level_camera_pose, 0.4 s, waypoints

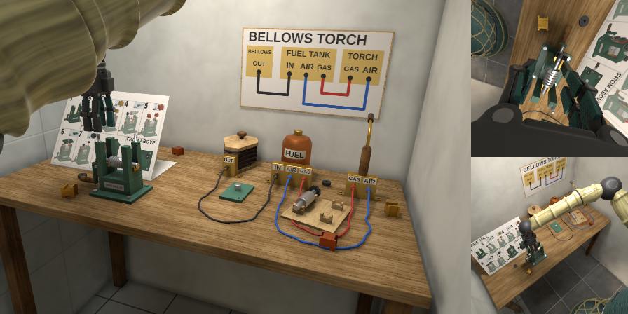R -384 251 957, 0 100 0, 22 0 98, 54. Base. Camera 474, 1 34 94, 100 -3 0
R404563489500600500522500598054 B500500500

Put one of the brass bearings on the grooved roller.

R379559483500600501497499600054
